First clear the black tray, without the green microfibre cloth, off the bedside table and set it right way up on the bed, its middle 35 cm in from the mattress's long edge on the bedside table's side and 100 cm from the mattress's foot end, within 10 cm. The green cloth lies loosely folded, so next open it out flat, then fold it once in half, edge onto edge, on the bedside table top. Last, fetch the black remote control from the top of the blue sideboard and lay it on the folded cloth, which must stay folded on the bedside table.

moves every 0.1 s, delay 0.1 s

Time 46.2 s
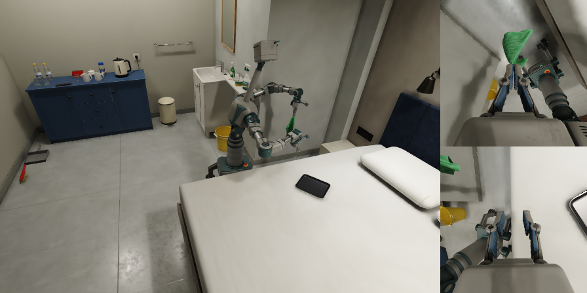C535 R662798682528586544538532413034e584755608 L675775775500600500454500411001e626734839

R494492553502487490500
R493493553502488489500
R493493552502488489500
R494493552502488489500
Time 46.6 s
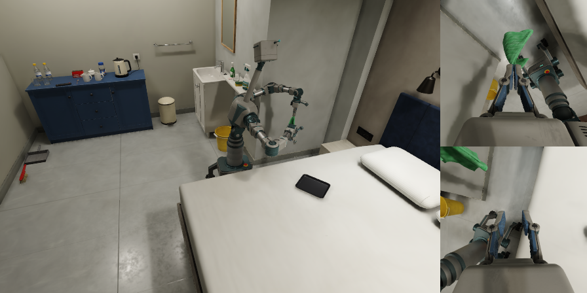C535 R660795705532580551558526423033e597754611 L675775775500600500454500411001e626734839

R494493553502488489497e541495517
R493494553502488489500e542493520
R494493552502488488500
R494494552502488489500
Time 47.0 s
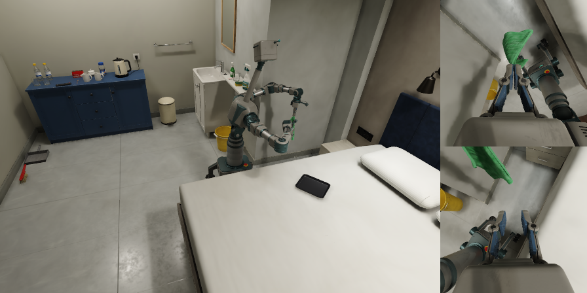C535 R657793728535573558575516436030e615752619 L675775775500600500454500411001e626734839

R494494552502489489500
R494494552501489489500e543499535
R494494548501489490500e538499537
R495495538501491492497e527501528
